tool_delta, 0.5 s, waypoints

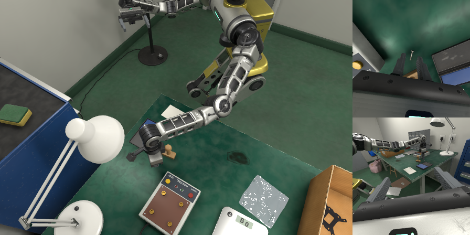R -204 660 991, 37 12 -92, -92 -10 -38, 110. L -99 858 370, -2 100 0, -33 0 95, 28. Camera 888, -1 83 56, 100 1 0

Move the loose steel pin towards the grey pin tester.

R500500500 L499501519500500500500
